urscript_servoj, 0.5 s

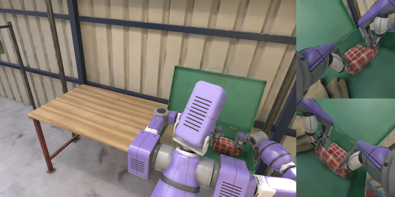R joints 104 74 -63 116 70 -54 31, 559 -256 122, 12 13 -98, 95 26 15, 0, tips 13 37 125, 21 48 125, 3 51 126, -13 47 122. L joints 126 11 -89 100 47 -75 81, 558 -134 121, 11 -14 -98, -95 26 -15, 0, tips 17 -38 125, 23 -53 126, 4 -51 125, -12 -47 121. Torso joints 264. Base. Camera -517 -57 947, 81 33 -48, 39 -92 4
servoj([1.8125, 1.2893, -1.1022, 2.0167, 1.2263, -0.9413, 0.5361]) # right
rq_move(255) # right
set_thumb([0.013, 0.037, 0.125]) # right
set_index([0.021, 0.048, 0.125]) # right
set_middle([0.003, 0.051, 0.126]) # right
set_ring([-0.013, 0.047, 0.122]) # right
servoj([2.1994, 0.1876, -1.5518, 1.7401, 0.8152, -1.3020, 1.4122]) # left
rq_move(255) # left
set_thumb([0.017, -0.038, 0.125]) # left
set_index([0.023, -0.053, 0.126]) # left
set_middle([0.004, -0.051, 0.125]) # left
set_ring([-0.012, -0.047, 0.121]) # left
set_torso([0.264])
set_base([0.000, 0.000, 0.0000])

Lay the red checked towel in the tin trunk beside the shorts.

servoj([1.8048, 1.3008, -1.1029, 2.0314, 1.2323, -0.9475, 0.5464]) # right
set_thumb([0.017, 0.059, 0.118]) # right
set_index([0.020, 0.037, 0.120]) # right
set_middle([0.004, 0.044, 0.123]) # right
servoj([2.1951, 0.1874, -1.5494, 1.7489, 0.8274, -1.3139, 1.4138]) # left
set_thumb([0.017, -0.058, 0.117]) # left
set_index([0.020, -0.040, 0.121]) # left
set_middle([0.005, -0.046, 0.123]) # left
set_ring([-0.012, -0.048, 0.121]) # left
set_base([0.000, 0.000, 0.0001])
